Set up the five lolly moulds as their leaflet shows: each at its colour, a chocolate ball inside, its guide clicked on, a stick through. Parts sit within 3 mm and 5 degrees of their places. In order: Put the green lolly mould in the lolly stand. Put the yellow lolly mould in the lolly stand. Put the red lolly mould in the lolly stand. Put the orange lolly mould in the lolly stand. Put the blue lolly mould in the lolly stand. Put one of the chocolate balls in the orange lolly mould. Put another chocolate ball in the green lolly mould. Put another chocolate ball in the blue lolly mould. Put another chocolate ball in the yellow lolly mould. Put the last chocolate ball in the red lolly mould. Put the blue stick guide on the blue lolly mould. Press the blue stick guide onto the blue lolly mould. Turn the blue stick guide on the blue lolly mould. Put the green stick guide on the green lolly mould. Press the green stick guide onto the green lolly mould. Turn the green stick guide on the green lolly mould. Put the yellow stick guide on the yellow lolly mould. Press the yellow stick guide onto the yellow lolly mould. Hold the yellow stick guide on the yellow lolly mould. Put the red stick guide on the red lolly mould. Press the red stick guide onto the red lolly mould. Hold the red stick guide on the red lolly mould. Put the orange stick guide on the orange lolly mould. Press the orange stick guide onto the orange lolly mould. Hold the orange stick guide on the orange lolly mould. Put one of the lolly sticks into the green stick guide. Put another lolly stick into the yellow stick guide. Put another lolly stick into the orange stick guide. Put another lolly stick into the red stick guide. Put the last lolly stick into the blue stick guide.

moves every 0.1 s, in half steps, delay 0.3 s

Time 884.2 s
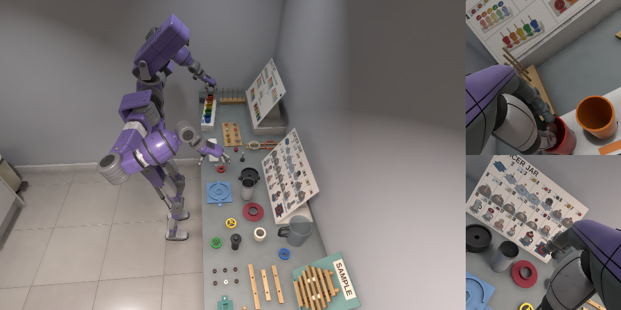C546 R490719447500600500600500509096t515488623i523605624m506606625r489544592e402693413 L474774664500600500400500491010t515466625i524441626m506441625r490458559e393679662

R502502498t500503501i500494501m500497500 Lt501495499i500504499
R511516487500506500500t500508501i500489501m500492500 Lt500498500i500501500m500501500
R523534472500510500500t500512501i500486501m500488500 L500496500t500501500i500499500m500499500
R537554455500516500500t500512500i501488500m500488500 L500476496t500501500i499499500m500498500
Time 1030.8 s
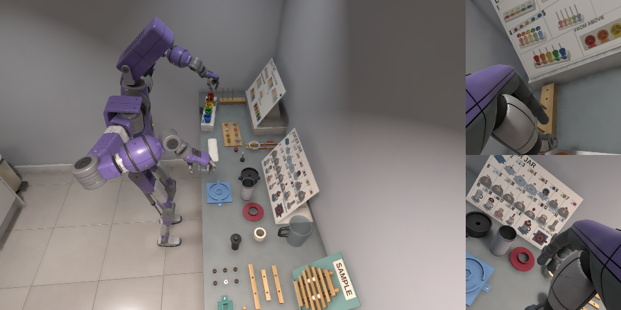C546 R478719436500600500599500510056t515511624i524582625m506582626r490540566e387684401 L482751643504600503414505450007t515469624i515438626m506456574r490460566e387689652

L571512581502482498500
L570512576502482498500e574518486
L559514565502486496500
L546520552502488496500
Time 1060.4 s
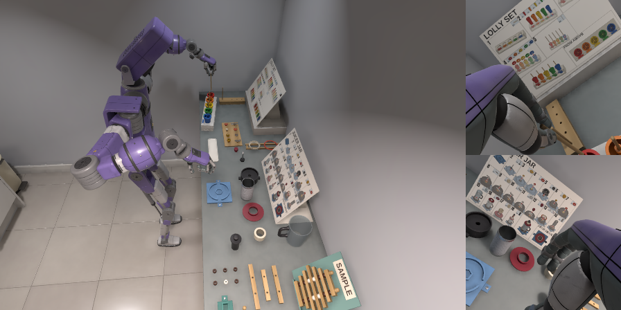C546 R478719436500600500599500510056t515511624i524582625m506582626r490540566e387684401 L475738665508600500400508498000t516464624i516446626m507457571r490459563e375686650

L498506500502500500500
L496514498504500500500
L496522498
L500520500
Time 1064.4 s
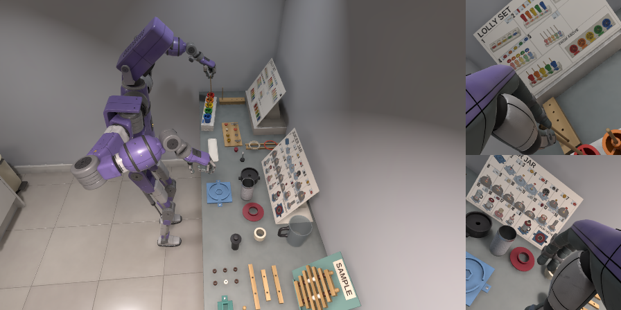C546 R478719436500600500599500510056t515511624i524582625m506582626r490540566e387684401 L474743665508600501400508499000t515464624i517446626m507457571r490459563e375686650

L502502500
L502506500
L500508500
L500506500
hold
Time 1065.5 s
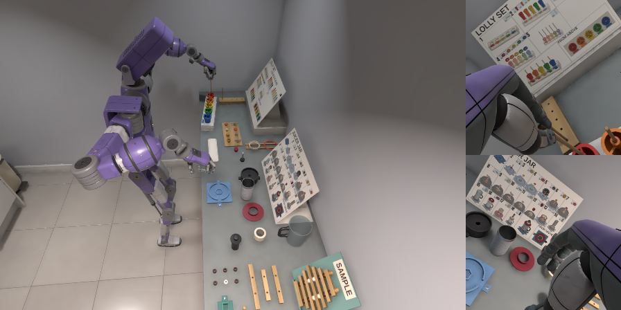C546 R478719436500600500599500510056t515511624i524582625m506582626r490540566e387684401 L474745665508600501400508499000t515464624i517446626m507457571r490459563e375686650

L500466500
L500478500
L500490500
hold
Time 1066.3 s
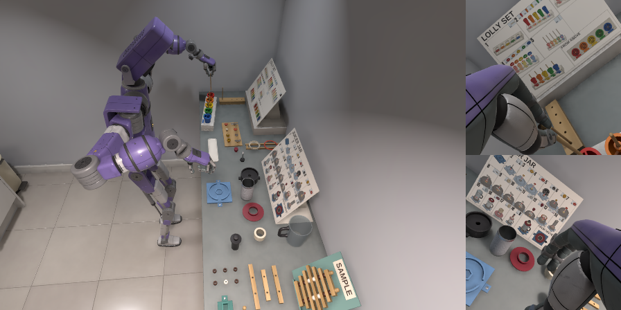C546 R478719436500600500599500510056t515511624i524582625m506582626r490540566e387684401 L474739665508600501400508499000t515464624i517446626m507457571r490459563e374685650

L502524498
L500516500
L500506500
hold
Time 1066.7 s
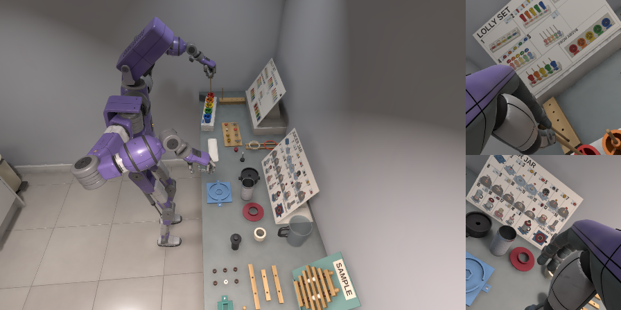C546 R478719436500600500599500510056t515511624i524582625m506582626r490540566e387684401 L474743664508600502400508499000t515464624i517446626m507457571r490459563e375686650

hold
L500494500
L500490500
L500496502
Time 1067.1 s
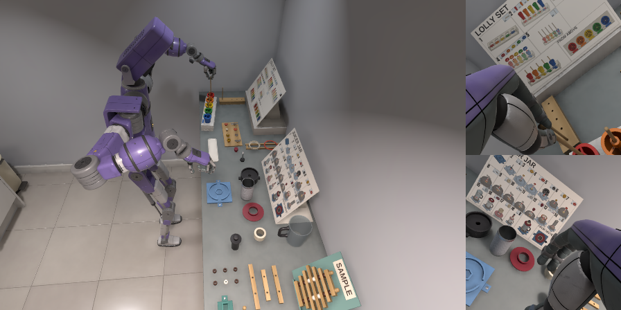C546 R478719436500600500599500510056t515511624i524582625m506582626r490540566e387684401 L474744664507600502400507499000t515464624i517446626m507457571r490459563e375686650

L498506500
L498510500
L500504500
hold
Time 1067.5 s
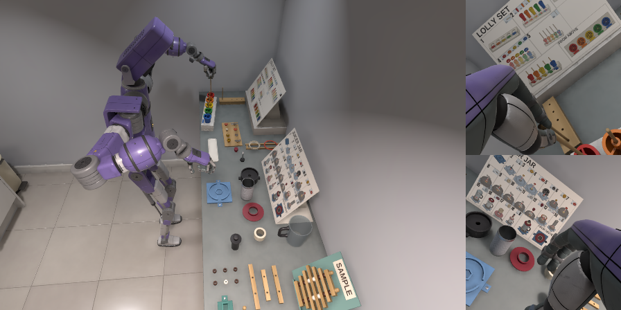C546 R478719436500600500599500510056t515511624i524582625m506582626r490540566e387684401 L474743664508600502400508499000t515464624i517446626m507457571r490459563e375686650

hold
L500502500
L500506500
L500508500
L500506500
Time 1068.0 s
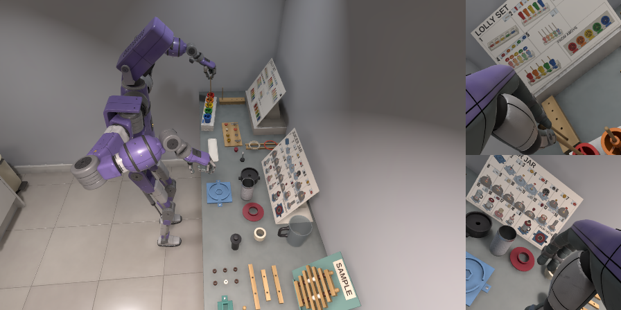C546 R478719436500600500599500510056t515511624i524582625m506582626r490540566e387684401 L474744664507600502400507499000t515464624i517446626m507457571r490459563e375686650

hold
hold
hold
L500518500
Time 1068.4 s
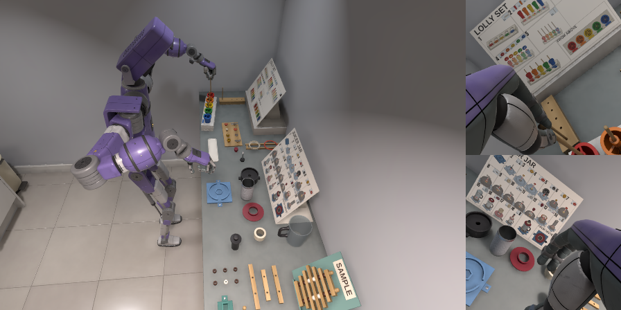C546 R478719436500600500599500510056t515511624i524582625m506582626r490540566e387684401 L474745664508600502400508499000t515464624i517446626m507457571r490459563e375686650

L500536500
L500554500
L500560502502500500500
L500562502
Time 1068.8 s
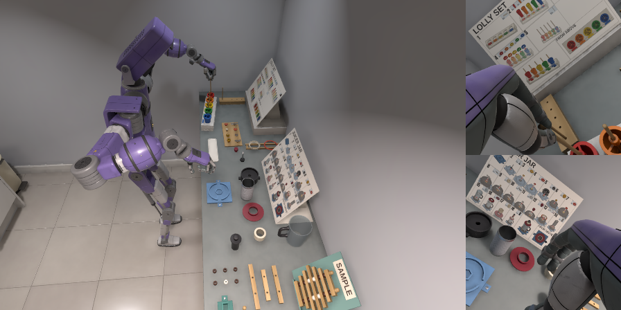C546 R478719436500600500599500510056t515511624i524582625m506582626r490540566e387684401 L474747664508600502400508499000t515464624i517446626m507457571r490459563e376686650

L500556500
L500542500
L498526500
L500510500
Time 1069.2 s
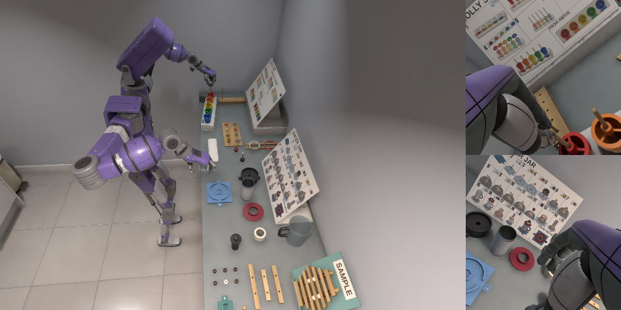C546 R478719436500600500599500510056t515511624i524582625m506582626r490540566e387684401 L474759664507600502400507500000t515464624i517446626m507457571r490459563e378687651

hold
hold
hold
Lt499497499
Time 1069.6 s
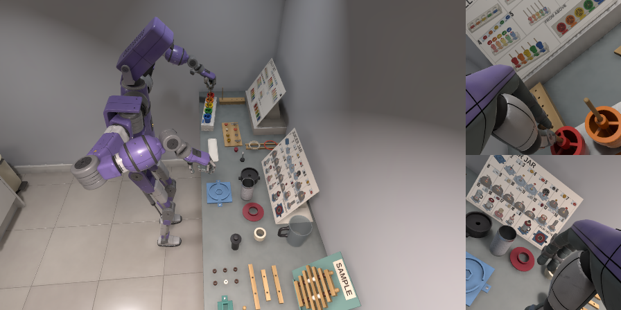C546 R478719436500600500599500510056t515511624i524582625m506582626r490540566e387684401 L474764665507600503400507499000t515464624i517446626m507457571r490459563e380688651

Lt500499500i500501500
Lt500501500i500499500
hold
Lt501502500i500498500
Lt501503500i500497500
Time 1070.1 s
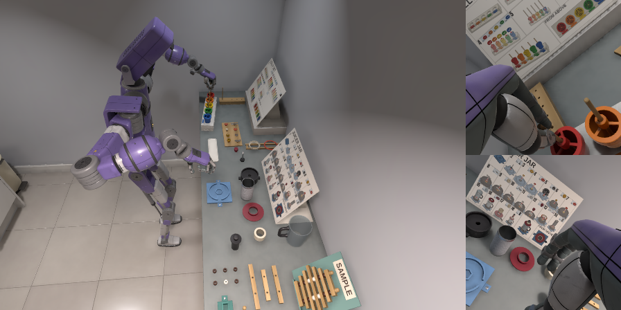C546 R478719436500600500599500510056t515511624i524582625m506582626r490540566e387684401 L474764665507600503400507499000t515464624i516446626m507457571r490459563e380688651

Lt500504500i499494500
Lt500504500i499493500m500500502r500500502
Lt499502500r500501502
Lm500500502
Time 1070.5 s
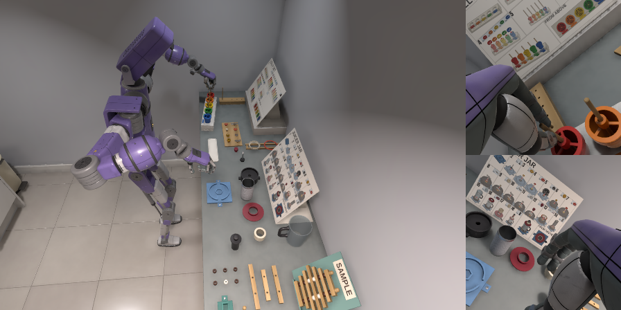C546 R478719436500600500599500510056t515511624i524582625m506582626r490540566e387684401 L474764665507600503400507499001t516467624i516443626m507457571r490459563e380688651

Lr500500501
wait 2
L500480498
L500452498
L500430500
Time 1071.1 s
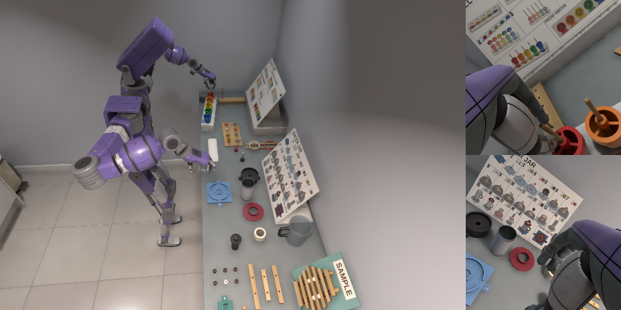C546 R478719436500600500599500510056t515511624i524582625m506582626r490540566e387684401 L474764665507600503400507499007t515470624i516437626m507457574r490460566e380688651

L500428502
L500446500
L500476500e494506499
hold
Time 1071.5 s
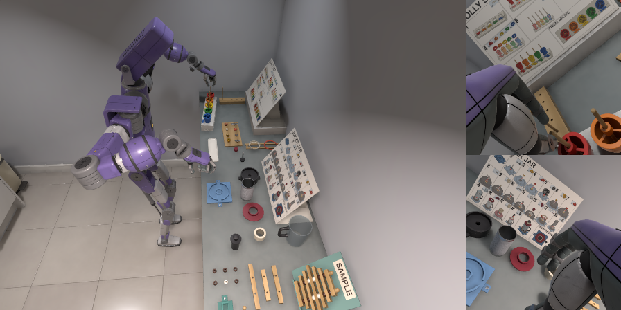C546 R478719436500600500599500510056t515511624i524582625m506582626r490540566e387684401 L474756664507600503400507499007t515470624i516437626m507457574r490459566e378686651

hold
L517510510498502500500
L536518522498504500500
L558526537498508500500
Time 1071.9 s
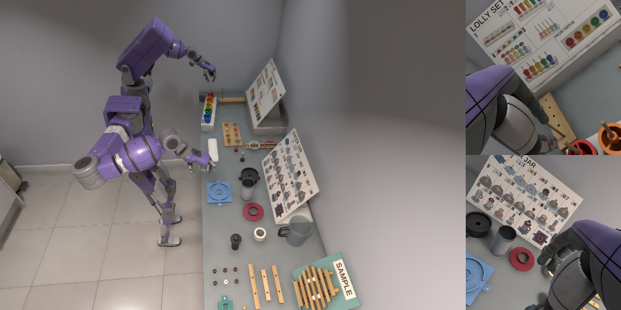C546 R478719436500600500599500510056t515511624i524582625m506582626r490540566e387684401 L474749664508600503400508499007t515470624i516437626m507457574r490459566e376687650

L567528544498508498500
L566528542498508498500
L554530534500506498500
L534532522500506498500
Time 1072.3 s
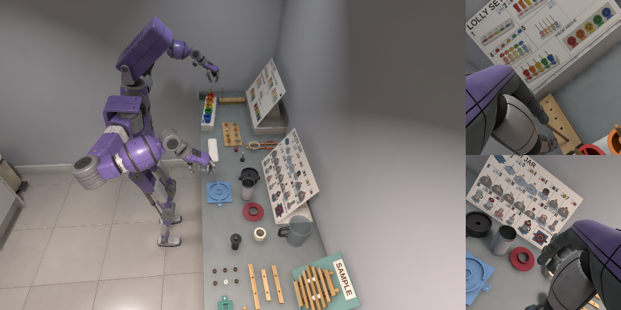C546 R478719436500600500599500510056t515511624i524582625m506582626r490540566e387684401 L481752668507600501400507502007t515470624i516437626m507457574r490459566e384689651

L517534512
L505524507
hold
hold
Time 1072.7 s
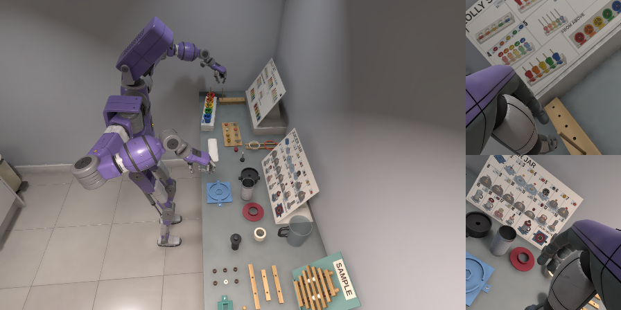C546 R478719436500600500599500510056t515511624i524582625m506582626r490540566e387684401 L492758675509600499401509507007t515470624i516437626m507457574r490459566e399693651

hold
L507502493
L514506487
L511512489
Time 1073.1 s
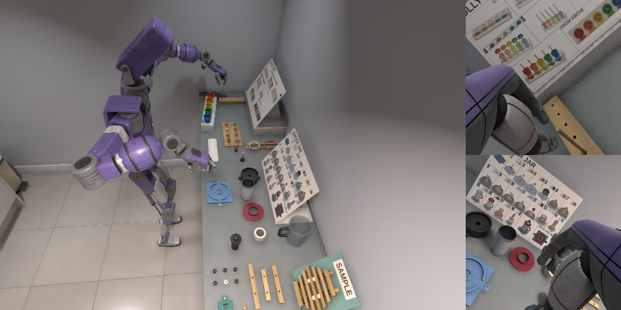C546 R478719436500600500599500510056t515511624i524582625m506582626r490540566e387684401 L493761676509600499401509508007t515470624i516437626m507457574r490459566e401695651

L504520496
L500528500
L500534500
L500532500
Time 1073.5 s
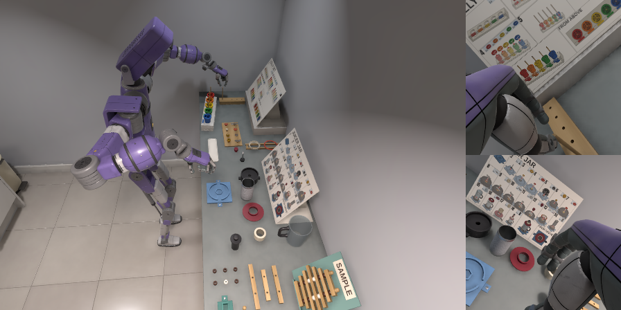C546 R478719436500600500599500510056t515511624i524582625m506582626r490540566e387684401 L495763674509600499401509508007t515470624i516437626m507457574r490459566e402695651

L500522500
hold
hold
hold
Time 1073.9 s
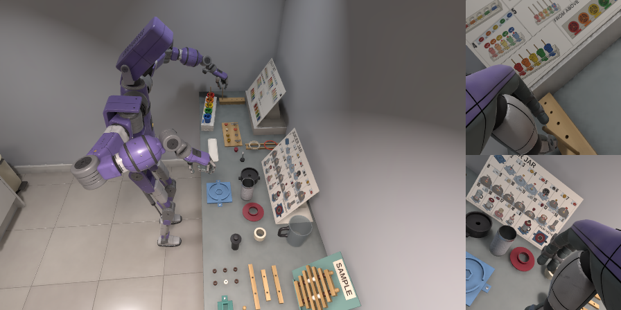C546 R478719436500600500599500510056t515511624i524582625m506582626r490540566e387684401 L495769674509600499401509508007t515470624i516437626m507457574r490459566e404697650

L500496502
L500492502
L500498502
L500506500
hold
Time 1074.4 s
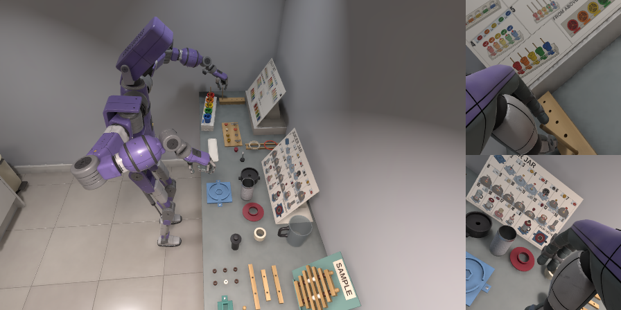C546 R478719436500600500599500510056t515511624i524582625m506582626r490540566e387684401 L495770674509600499401509508007t515470624i516437626m507457574r490459566e404698650

hold
hold
L500496498
L500494498
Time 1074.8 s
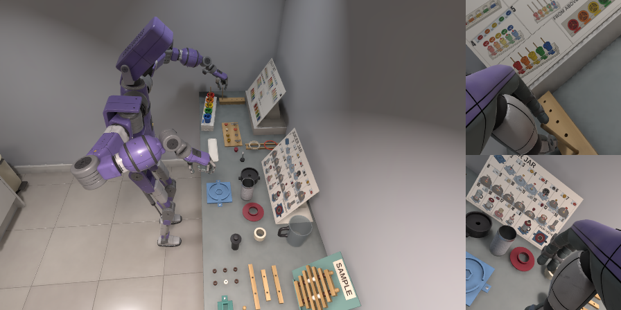C546 R478719436500600500599500510056t515511624i524582625m506582626r490540566e387684401 L495770674509600499401509508007t515470624i516437626m507457574r490459566e404698650

L500498498
L500504500
L500506500
hold
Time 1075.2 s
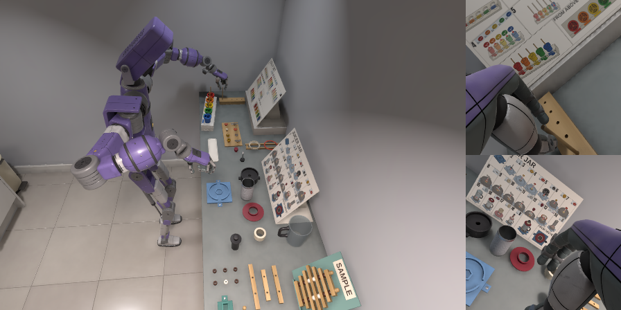C546 R478719436500600500599500510056t515511624i524582625m506582626r490540566e387684401 L495769674509600499401509508007t515470624i516437626m507457574r490459566e404698650

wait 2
Lt500495500i500506500
hold
Lt500495500i501507500
Lt500495500i501507500
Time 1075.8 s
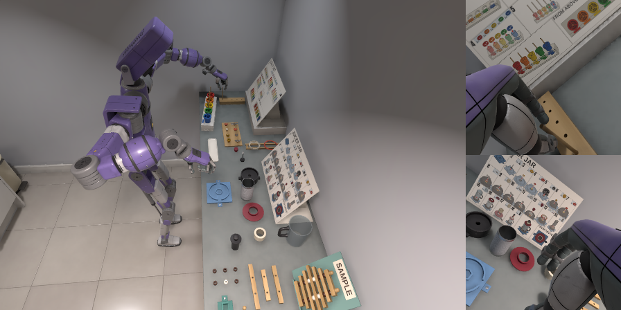C546 R478719436500600500599500510056t515511624i524582625m506582626r490540566e387684401 L495770674509600499401509508007t515470624i516437626m507457574r490459566e404698650

Lt500495500i501506499
Lt500499500i500504499
Lt500498499m500500499r500500499
hold
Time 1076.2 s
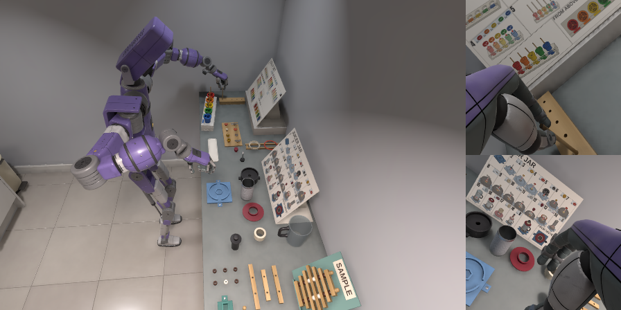C546 R478719436500600500599500510056t515511624i524582625m506582626r490540566e387684401 L495770674509600499401509508000t515464625i516445626m507457574r490459566e404698650

L500498500m500500498r500500498
L500494500
L500488500
L500482500
L500484500
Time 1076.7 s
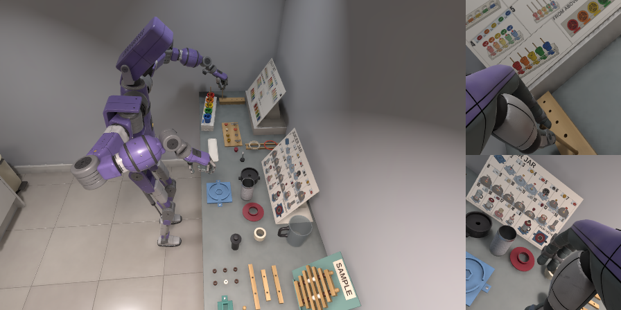C546 R478719436500600500599500510056t515511624i524582625m506582626r490540566e387684401 L495770674509600499401509508000t515464625i516446626m507457573r490459565e404698650

hold
L500498500
hold
hold
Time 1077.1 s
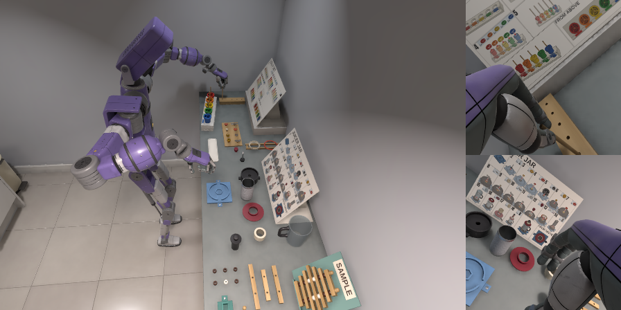C546 R478719436500600500599500510056t515511624i524582625m506582626r490540566e387684401 L495767674509600500401509508000t515464625i516446626m507457572r490459564e403697650

L500472500
L499446494500502500500
L494432465500506500500
L490438430500508502500
L487452406500510502500
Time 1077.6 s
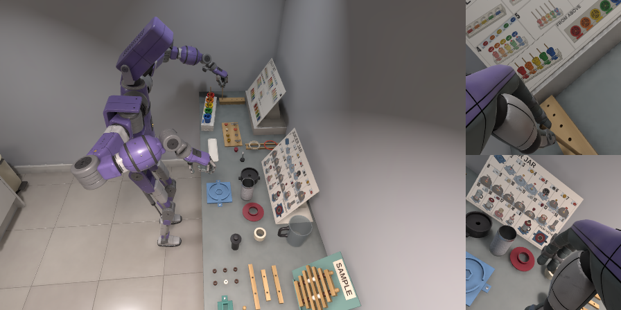C546 R478719436500600500599500510056t515511624i524582625m506582626r490540566e387684401 L495763674509600499401509508000t515464625i516446626m507457572r490459564e403696650

L486464394500510500500
L486470392498512500500
L484468391498512500500
L480466391498510500500
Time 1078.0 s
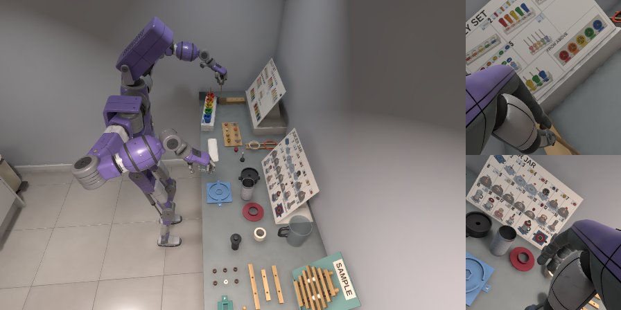C546 R478719436500600500599500510056t515511624i524582625m506582626r490540566e387684401 L492752660508600499401508514000t515464625i516446626m507457572r490459564e395691652

L476466395500510500500
L470464394498510500500
L466466397498510502500
L459470401498510502500
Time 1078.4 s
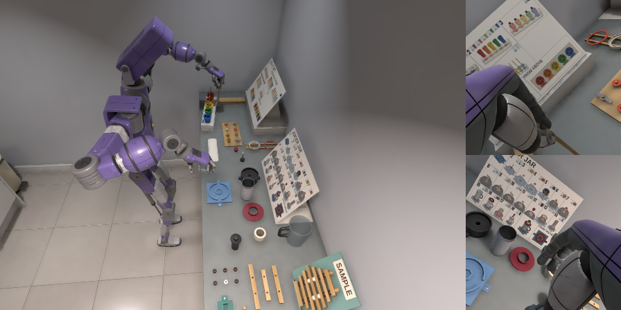C546 R478719436500600500599500510056t515511624i524582625m506582626r490540566e387684401 L488745638509600499403509521000t515464625i516446626m507457572r490459564e388689652

L455474404500510502500e484500500
L456482414500510500500e484502500
L460494429498508500500e490504499
L470500448498508500500
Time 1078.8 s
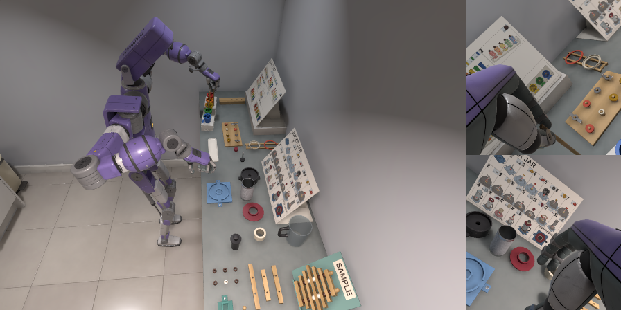C546 R478719436500600500599500510056t515511624i524582625m506582626r490540566e387684401 L481738617509600498404509527000t515464625i516446626m507457572r490459564e384688651

L480518465
L490516483
hold
L500500500500502500500
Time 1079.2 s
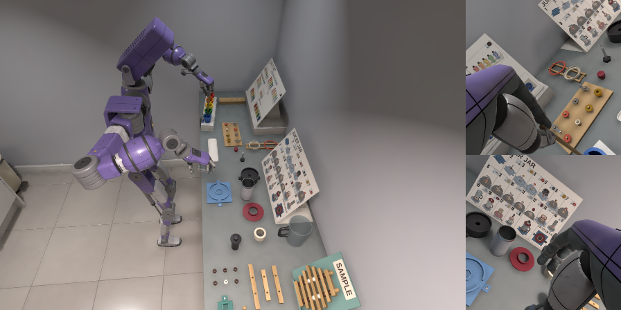C546 R478719436500600500599500510056t515511624i524582625m506582626r490540566e387684401 L473738604508600497406509533000t515464625i516446626m507457572r490459564e382688651

hold
hold
L500508502
L500516502
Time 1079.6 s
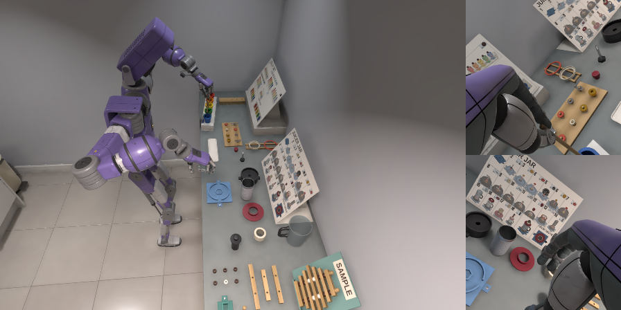C546 R478719436500600500599500510056t515511624i524582625m506582626r490540566e387684401 L472739602508600497406509534000t515464625i516446626m507457572r490459564e382688651

L500520502
L500520500498500500500
L500514500
hold
